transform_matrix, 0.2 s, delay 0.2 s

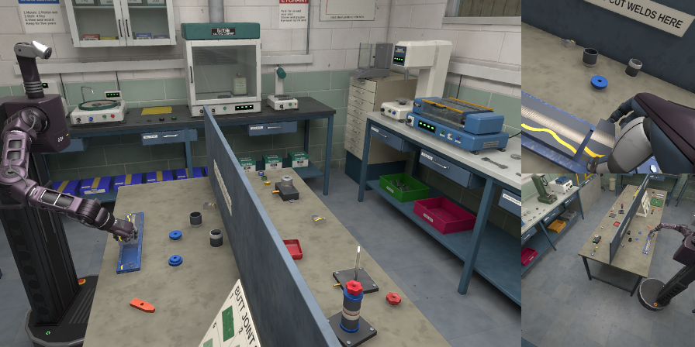R 475 -390 74, -15 35 -92, 98 19 -8, 32, tips 12 9 104, 13 70 105, 5 38 53, -9 35 47, -18 35 43. Base. Camera 951 -1514 812, 2 92 -40, 100 -2 -1
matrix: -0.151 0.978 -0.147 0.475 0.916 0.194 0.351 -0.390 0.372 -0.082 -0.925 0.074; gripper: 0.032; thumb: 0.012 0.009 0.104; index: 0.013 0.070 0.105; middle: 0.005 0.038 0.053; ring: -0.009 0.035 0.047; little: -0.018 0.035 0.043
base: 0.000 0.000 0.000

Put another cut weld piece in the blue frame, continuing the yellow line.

matrix: -0.126 0.981 -0.148 0.480 0.923 0.170 0.346 -0.385 0.365 -0.093 -0.927 0.043; gripper: 0.017; thumb: 0.014 0.030 0.101; index: 0.014 0.049 0.102; middle: 0.005 0.037 0.053; ring: -0.009 0.036 0.047
